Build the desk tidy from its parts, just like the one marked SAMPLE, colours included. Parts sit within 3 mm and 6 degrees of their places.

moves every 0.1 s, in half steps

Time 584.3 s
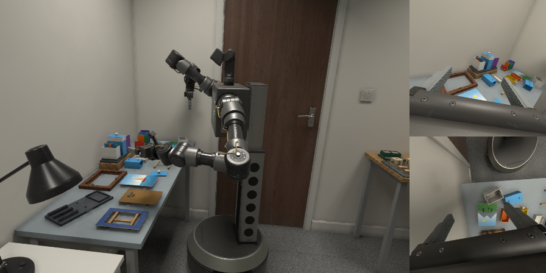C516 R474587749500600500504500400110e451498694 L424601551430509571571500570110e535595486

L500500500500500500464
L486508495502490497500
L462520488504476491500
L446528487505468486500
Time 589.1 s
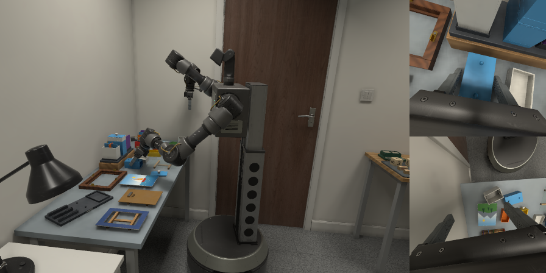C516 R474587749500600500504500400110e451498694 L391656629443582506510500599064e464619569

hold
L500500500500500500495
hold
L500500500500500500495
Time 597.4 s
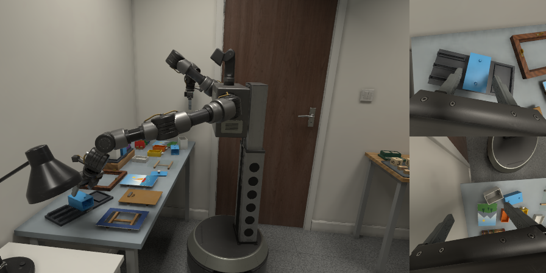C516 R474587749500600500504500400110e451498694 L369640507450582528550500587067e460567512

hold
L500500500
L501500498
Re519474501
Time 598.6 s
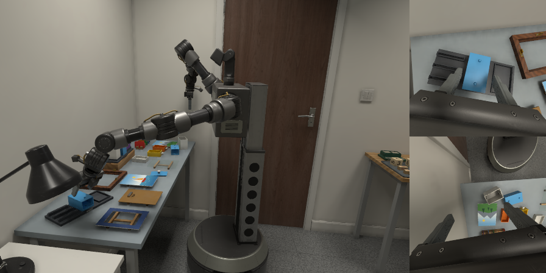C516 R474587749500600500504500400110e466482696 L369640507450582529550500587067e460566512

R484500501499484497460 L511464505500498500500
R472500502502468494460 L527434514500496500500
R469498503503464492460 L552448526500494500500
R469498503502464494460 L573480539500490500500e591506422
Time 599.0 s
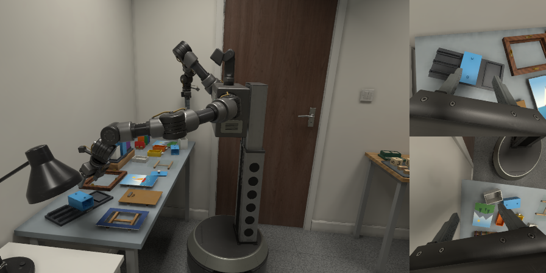C516 R468587750504600502526501403079e463485693 L377631511449582526546500589067e470562501

R467500502502464494460 L582494543500488500500e593516433
R466502503502464494460 L586496545502488501500
R465502505503464492460e490514486 L586500548503488499500
R465500505505464493468 L586502548501488498500
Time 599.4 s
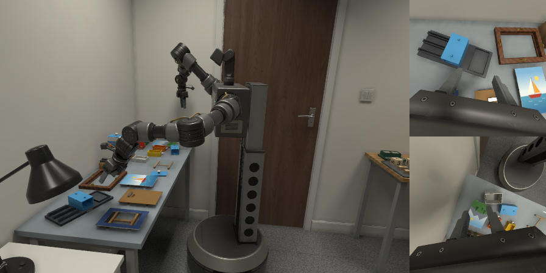C516 R460587751509599505551500414030e460488690 L395630520447582521537501593067e488564488

R463498504503462495500 L586502548501488498500
R463500504503462495500 L589502547503488499500
R465500505506464495500 L586502548503490499500
R465500505506464495500 L585502547500490500500
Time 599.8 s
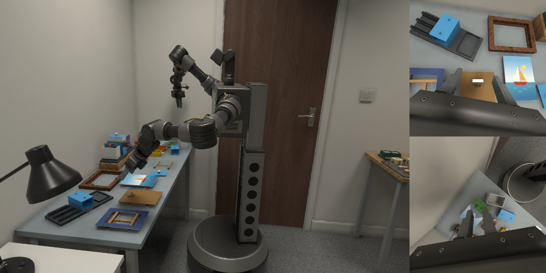C516 R453587751511599512573500432020e458491686 L414631530445582517529500596067e500564483

R462500505505462496500 L588502549501488498500
R462500505505462496500 L583500545501488498500
R464500507507464497500 L553500529
R465500505507464497500 L519502511
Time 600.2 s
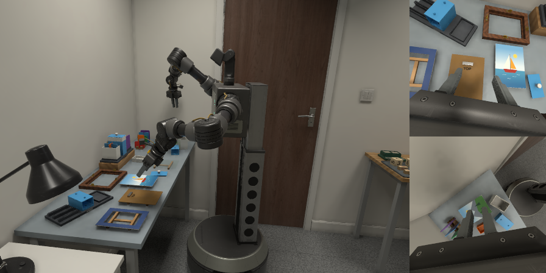C516 R445587753509598519589500454020e455496682 L428630538444582513522500597067e505564481

R463502504507462497500
R461504504507462497500e493514485
R462504505508464498500e495514487 L500500500500500500500
R465506505508464498500
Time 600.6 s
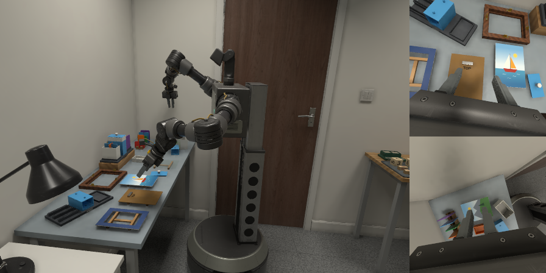C516 R436588753505596526598500481020e454499679 L428631538444582513522500597067e505564481

R463508504507462500500
R461508504507462500500
R462512505507464500500
R463514504507464500500
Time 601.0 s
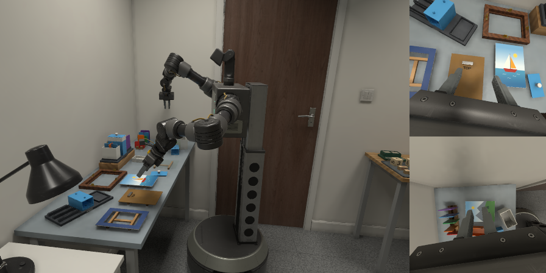C516 R428590754498595532600499509020e451504676 L428631538444582513522500597067e505564481

R463516504508464503500
R463518504508462503500
R463520504508462503500
R464522502508464503500
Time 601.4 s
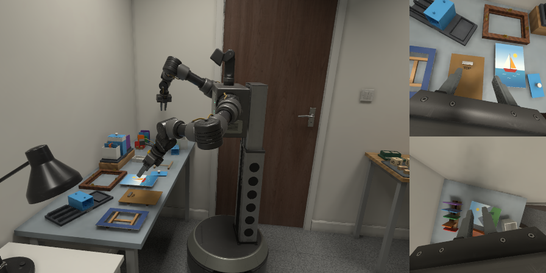C516 R420594755487593535593500536020e449508675 L428631538444582513522500597067e505564481

R464526502507464505500
R464528502505462503500e488516511
R464532502505462503500e486516513
R464534502507464505500
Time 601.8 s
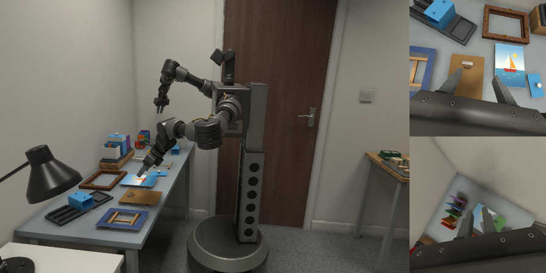C516 R412601755475591534579500561020e446513677 L428631538444582513522500597067e505564481

R464538502505464506500
R466538500505462506500
R465538498505462506500
R467538499504464508500
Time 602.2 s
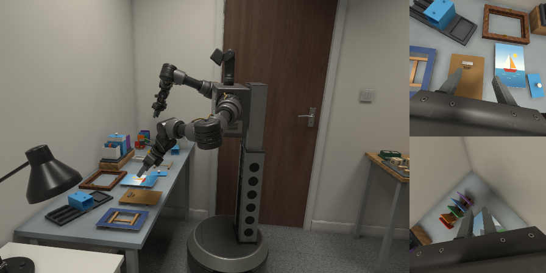C516 R404609755462588528559500581020e442519681 L428631538444582513522500597067e505564481

R466538500504464508500
R467538499503464507500
R467540499503462507500
R467538499503462507500
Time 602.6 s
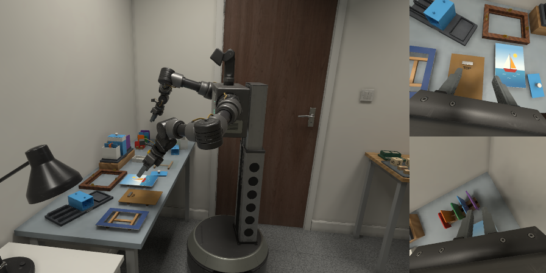C516 R397618755451585518535500594020e438526688 L428631538444582513522500597067e505564481

R467538499502462508500e487526550
R466540496502464508500e488528555
R465544498500470507500
R468546500501476506500
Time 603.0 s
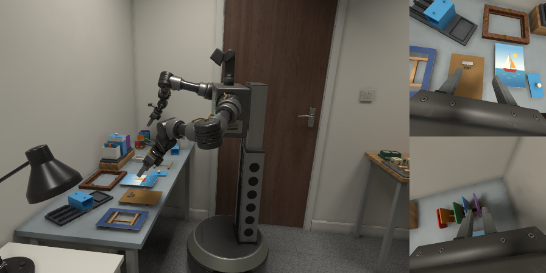C516 R389627755444583506511500599020e435533699 L428631538444582513522500597067e505564481

R481532499501486503500
R494512498
hold
hold
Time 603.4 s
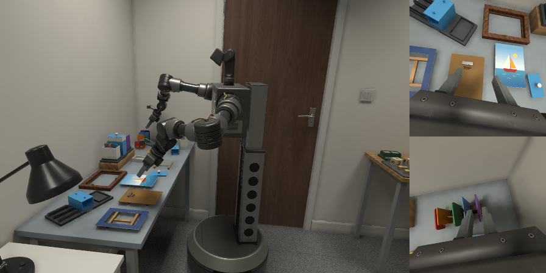C516 R388630754443582504507500600020e435537702 L428631538444582513522500597067e505564481

hold
hold
L499500502
L499500502
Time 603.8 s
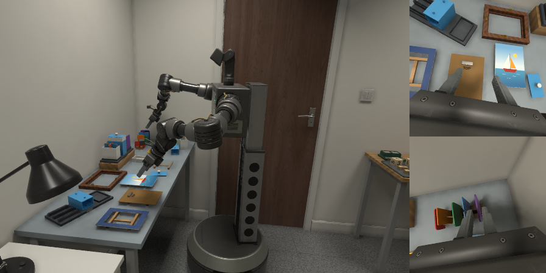C516 R388630755443582504507500600020e435537702 L428631538444582513522500597067e505564481

hold
hold
R484530499502498501500
R470558498
R471558499
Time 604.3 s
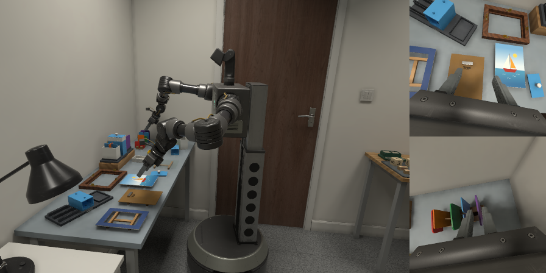C516 R385636754443582504506499600020e434542702 L428631538444582513522500597067e505564481

R479538502
R492516502
R500504500
hold
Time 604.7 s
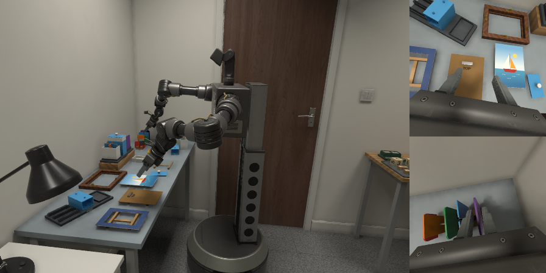C516 R382641755443582504506499600020e433547703 L428631538444582513522500597067e505564481

R500500500500500500480
hold
hold
hold
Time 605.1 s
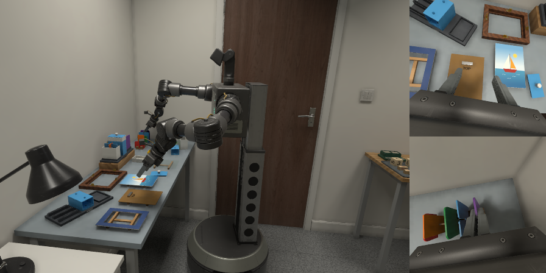C516 R382641755443582504506499600004e433547703 L428631538444582513522500597067e505564481

R500494500
R500474500
R500454500
R501464498
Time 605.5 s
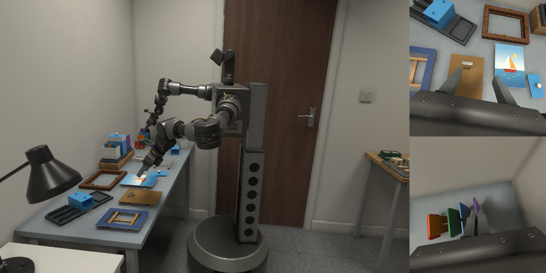C516 R382636755443582504506499600003e434543702 L428631538444582513522500597067e505564481

hold
hold
R499500502
hold
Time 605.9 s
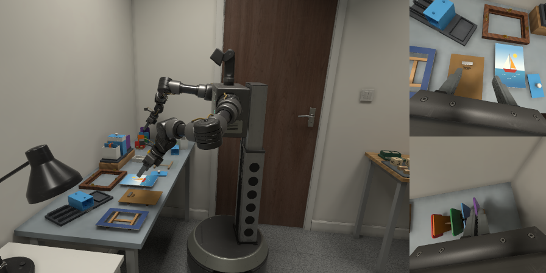C516 R382634754443582504506499600003e434542702 L428631538444582513522500597067e505564481

hold
hold
R502498501
hold
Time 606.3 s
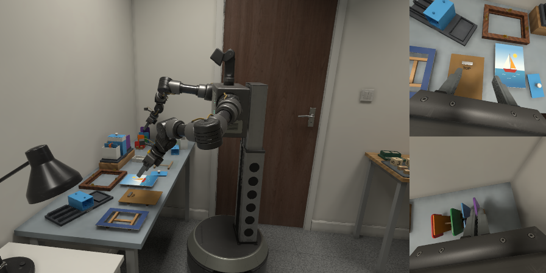C516 R382634754443582504506499600003e434542702 L428631538444582513522500597067e505564481

hold
hold
R500454500
R502408497500498500500e513428492
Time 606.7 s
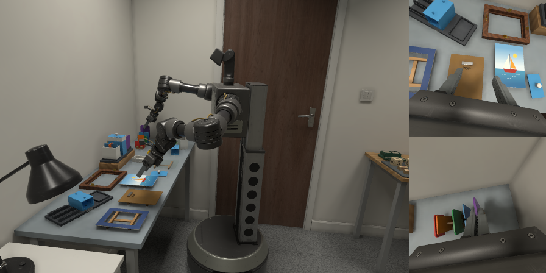C516 R382628755443582504506499600003e434539702 L428631538444582513522500597067e505564481

R516392487500494500500
R534402475500492500500
R556430458498486499500
R573460444498478499500
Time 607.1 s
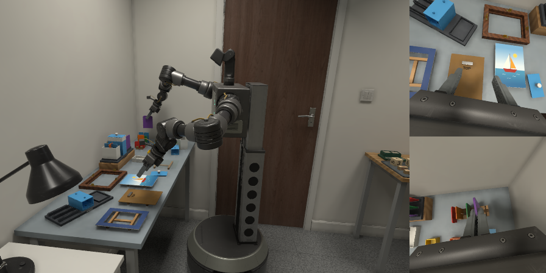C516 R391609748442582500498499600003e438523697 L428631538444582513522500597067e505564481

R584484434498476499500e517456485
R588498432498476499500e522446503
R592502430498474499500e521450512
R590506433498474499500e520456524
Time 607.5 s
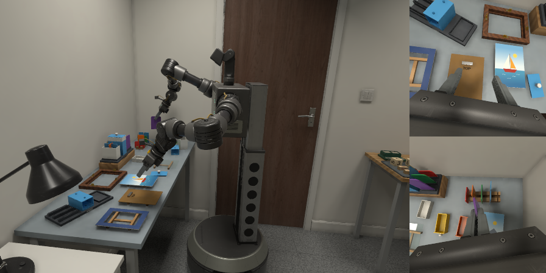C516 R410608733443582489480499598003e443512696 L428631538444582513522500597067e505564481

R575530445498478499500e510480538
R557554457498484499500e493512541
R530542477498490499500e489522526
R510516492e495510511
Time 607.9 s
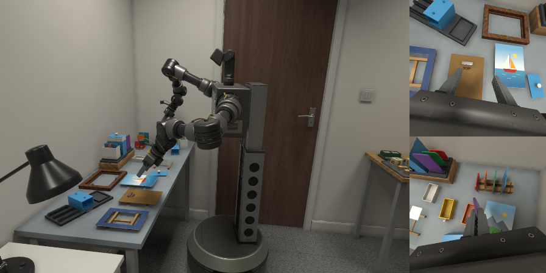C516 R420616726445582483470500595003e443512703 L428631538444582513522500597067e505564481

R503502499
hold
hold
B500500504
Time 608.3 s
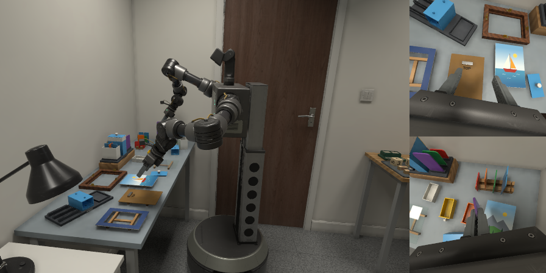C516 R420616726445582483470500595003e443512703 L428631538444582513522500597067e505564481

B500500510
B500500517
B500500524
R499498497 B500500531
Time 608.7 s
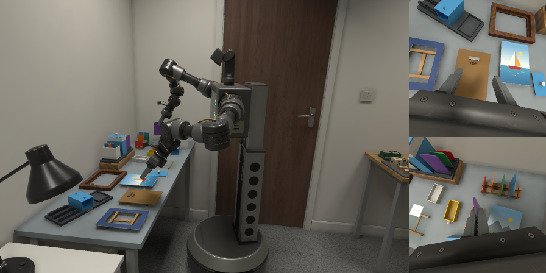C516 R415616718446582479464500593003e440512698 L434631531443582509517500599067e512564479

L501500498 B500500538
B500500544
R501500498 B500500550
B500500555
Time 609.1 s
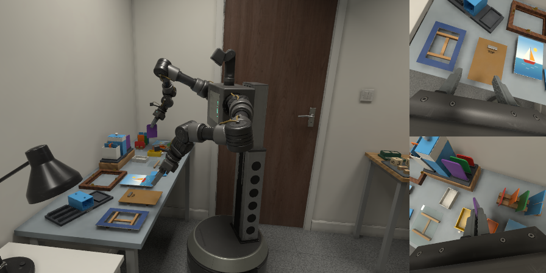C516 R405616699450582472452500588003e433512683 L450631516443582502503500600067e533564476

L503498499 B500500561
B500500565
L501500498500498500500 B500500569
R500498500 B500500573
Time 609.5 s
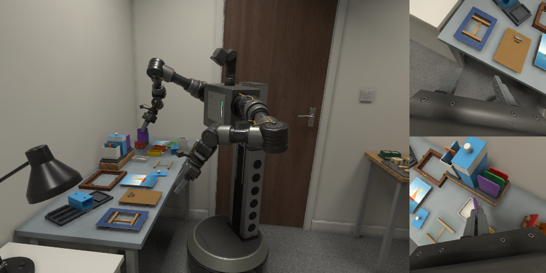C516 R396616669456582463435500576003e426512660 L476631499444582490482500598067e565564476

B500500577
R501500498 B500500580
R501500498 B500500582
B500500582
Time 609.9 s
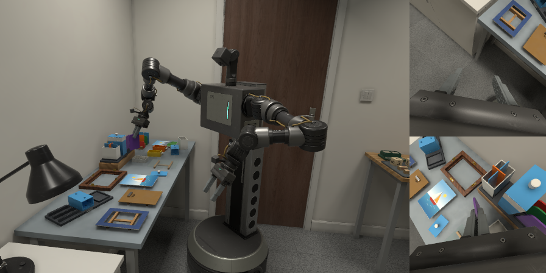C516 R392616630467582453419500558003e424512630 L512631485448582476458500591067e603564485

L502498501 B500500584
B500500584
B500500585
B500500583
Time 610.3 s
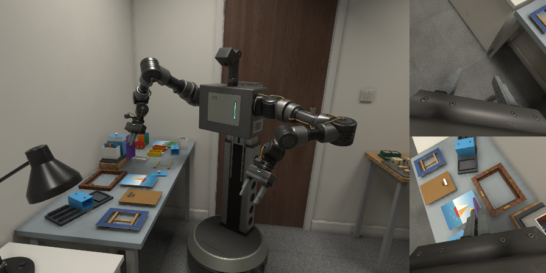C516 R399616591480582446407500536003e430512598 L552631481456582464437500577067e640564504

B500500581
B500500580
B500500576
B500500572
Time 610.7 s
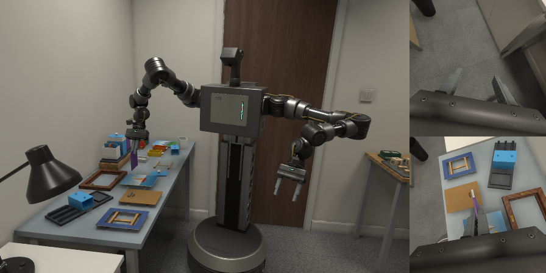C516 R414616557493582443401500512003e442512571 L588631486465582454420500560067e669564529

B500500570
B500500565
B500500560
L497500501 B500500555
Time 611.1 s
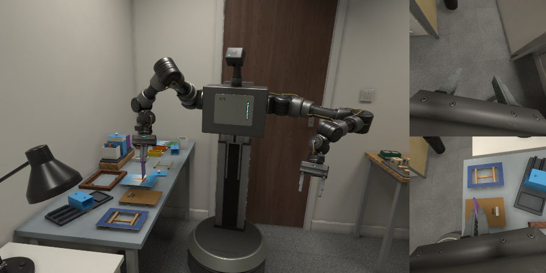C516 R432616533504582443400500493003e458512551 L617631497475582448410500544067e688564556

R498500503 B500500549
B500500543
B500500537
B500500531
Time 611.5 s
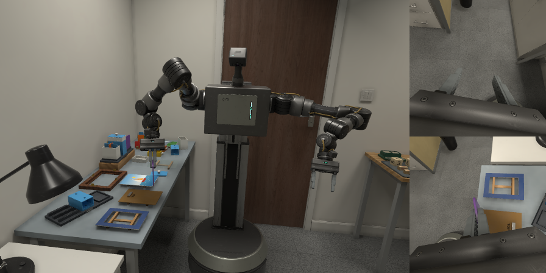C516 R446616519511582444402500480003e470512540 L634631507482582446405500532067e698564575

L498500499 B500500524
B500500517
R496500502 L497498498500502500500 B500500510
L498498499 B502500503
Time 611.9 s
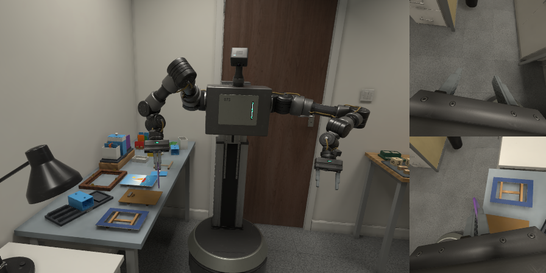C516 R451616515514582444403500476003e475512536 L639631511484582445404500528067e701564584

B510500500
B523500499
B536500500
B547500500
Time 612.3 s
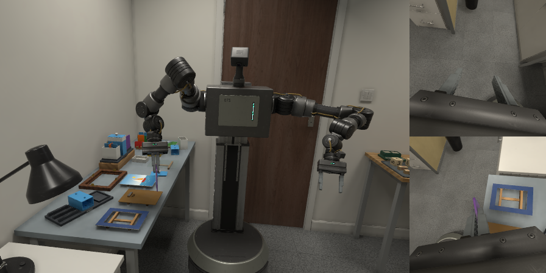C516 R451616504514581444403500476003e475512527 L639630500484582445404500528067e701564575

B556500500
B560500500
B559500500
B554500500
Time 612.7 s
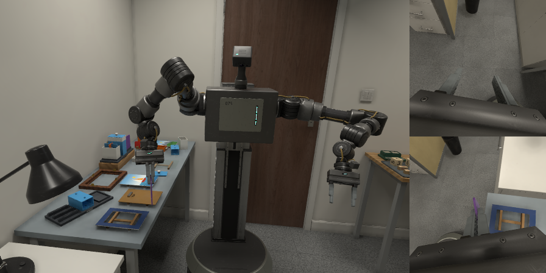C516 R450616478514582444403500476003e474512502 L638631473484582445404500528067e700564550

B547500500
B537500500
B523500500
B509500499
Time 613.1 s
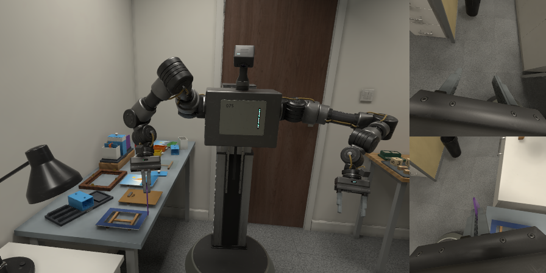C516 R450617463514582445403500476003e474512485 L638631459484582446404500528067e700564534

R500494507 B501500493
B499500482
B499500469
R497504498 L496502495 B500500458
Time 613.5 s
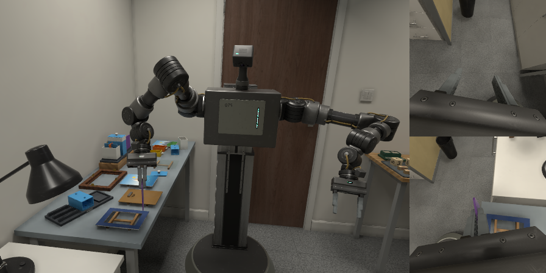C516 R443616471510582443402500482003e469512489 L630631455480582446406500535067e697564526

R496504499 L493502495 B500500449
B500500441
B500500433
R498498503500502500500 B500500429
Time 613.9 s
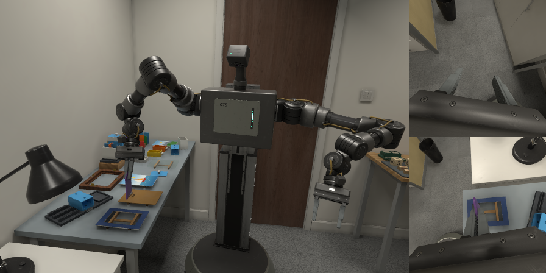C516 R423616493499582442400500501003e453512504 L603631441470582451414500552067e684564500

L498500499 B500500424
B500500423
B500500423
B500500425
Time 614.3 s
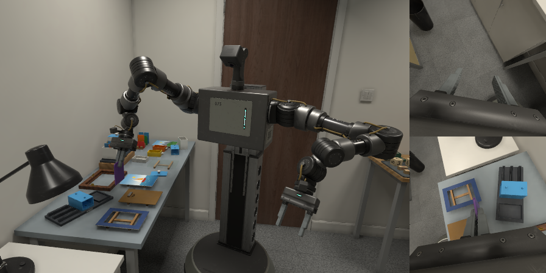C516 R404616524486582444403500525003e437512528 L568631432460582459429500570067e660564471

L502498501 B500500429
B500500436
B500500443
L503500499 B500500453
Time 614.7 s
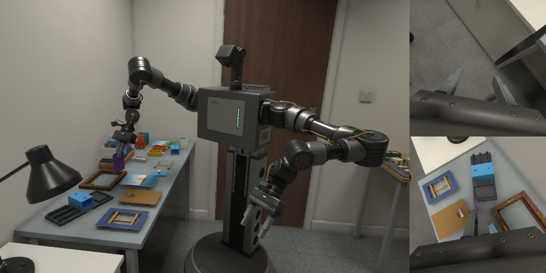C516 R395616552475582448410500543003e427512551 L538631431453582467443500582067e635564451

R501498498 B500500463
R502498497 B500500474
L503500499 B500500485
R502500497500498500500 L504500501
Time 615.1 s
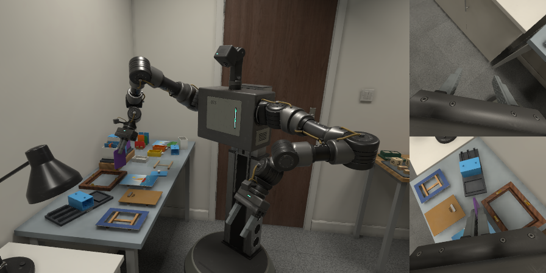C516 R393616562472582450413500549003e425512561 L528631432451582471449500586067e623564444

hold
hold
hold
hold
R476500464
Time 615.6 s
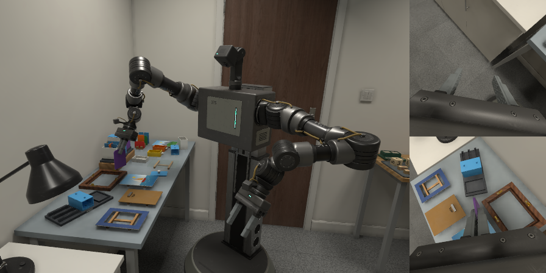C516 R393616562472582449412500548003e425512561 L529631432451582471449500586067e624564444

R453500428
R444500412
R442500411
R442498416499502502500e526518469
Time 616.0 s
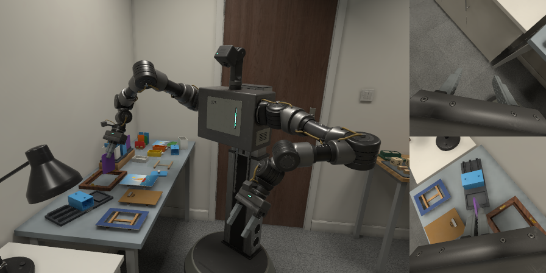C516 R382616545473582450412500548003e433517550 L529631432451582471449500586067e624564444

R442498418e518516478
R443498414500502500500e511522481
R443498414e506524485
R443500414499502502500e493528493
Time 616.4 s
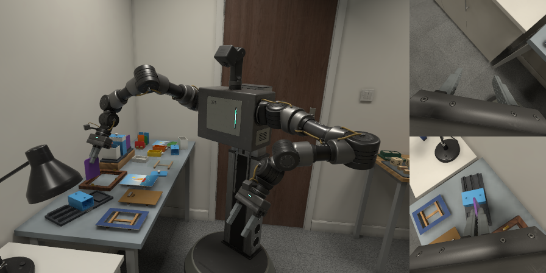C516 R370616527473582450413500548003e435522547 L529631432451582471449500586067e624564444

R440500415499502502500
R440498415e485546494
R441498417499502502500e482558495
R442504416e471568504
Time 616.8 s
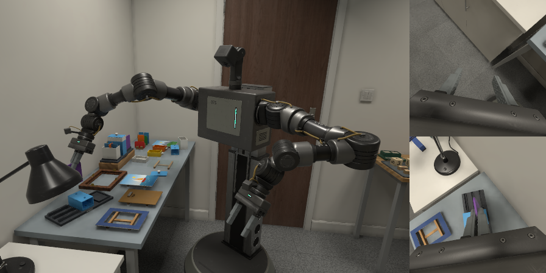C516 R357616508472582450413500549003e431531546 L529631432451582471449500586067e624564444

R443512417e456574518
R455538432e451586525
R466566454e455592530
R482578477e468582524
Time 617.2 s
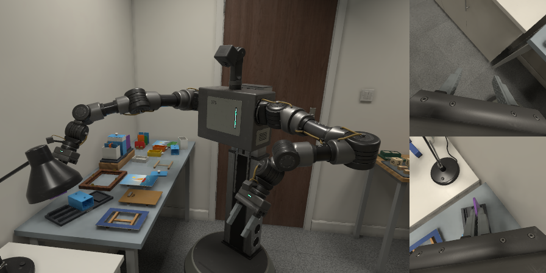C516 R348624494472582450413500549003e422549551 L529631432451582471449500586067e624564444

R493570493e483566515
R498540499e494536508
hold
R501500503
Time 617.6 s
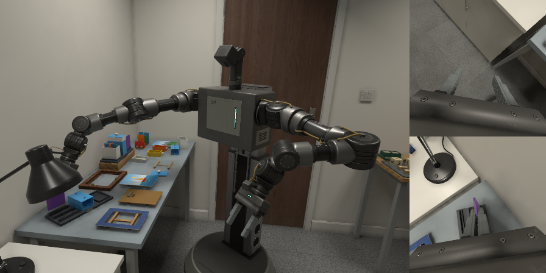C516 R346633492471582450413500549003e419558553 L529631432451582471449500586067e624564444

hold
hold
R501510503500502500500
R499518504500504500500
